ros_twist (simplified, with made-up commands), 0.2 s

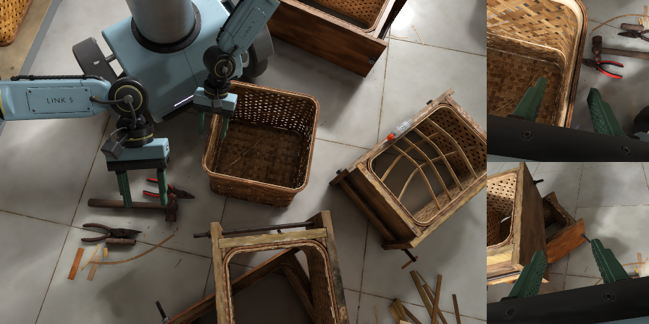R 453 -270 499, 72 -39 -57, -48 -88 0, 61. L 312 -48 266, 42 -42 -80, -70 -71 1, 55. Camera 656 -173 1179, -23 16 -96, 54 84 1

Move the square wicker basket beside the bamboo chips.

right_twist: {linear: {x: 0.000, y: 0.000, z: 0.000}, angular: {x: 0.00, y: 0.00, z: 0.00}}
right_gripper: {position: 0.061}
left_twist: {linear: {x: -0.022, y: 0.026, z: 0.126}, angular: {x: -0.03, y: -0.03, z: 0.04}}
left_gripper: {position: 0.055}
